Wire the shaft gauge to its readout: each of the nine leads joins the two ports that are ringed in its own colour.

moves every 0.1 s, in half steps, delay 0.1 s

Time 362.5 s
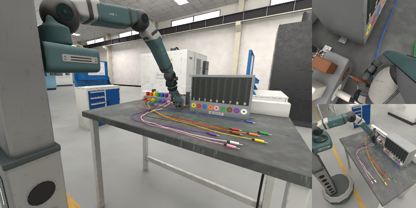C511 R535554508481573566566559454001t519534607i519556608m507545563e480435442

R504500505
R504498505500500500500
R502500504
R502500504
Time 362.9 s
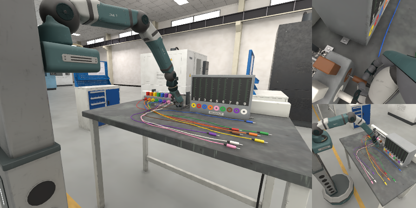C511 R535554509481573565567559454001t519534607i519555608m507545563e480436442

hold
hold
Rt500506497i501494496
Rt501510495i502490494m500500501
Rt501512494i503488493
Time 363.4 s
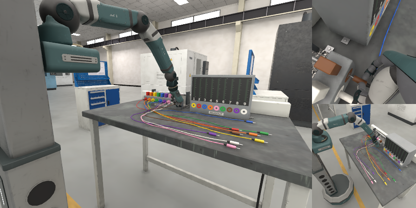C511 R536554509481573565567559454001t519534606i519555608m507545563e480437443

Rt501512494
R502500501t501513494i503488492
Rm500500499
R503500502
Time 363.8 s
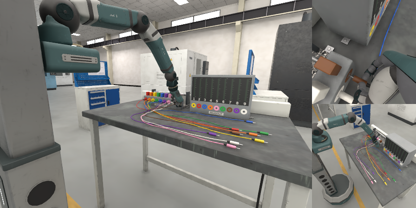C511 R536554509481573565567559454000t519535606i519555608m507545564e480437443

R504498505t501515492i503485490
R504498508t502517490i504483488
R504500508t503520488i505481486
R506500509t503522486i505479484
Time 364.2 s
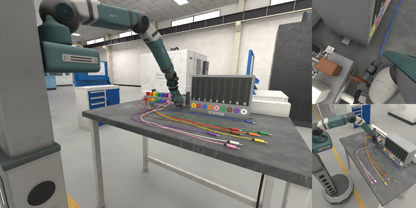C511 R536554510481573565566559454000t518535606i519555608m507545563e480437443

R506498509t504524484i506477481
R505500506t504525483i506476480
hold
hold
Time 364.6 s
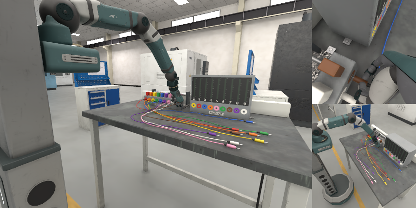C511 R537554510481573565566559454000t518535606i519555608m507545563e480438443

R504500508
R508498510
R510498514
R513498516
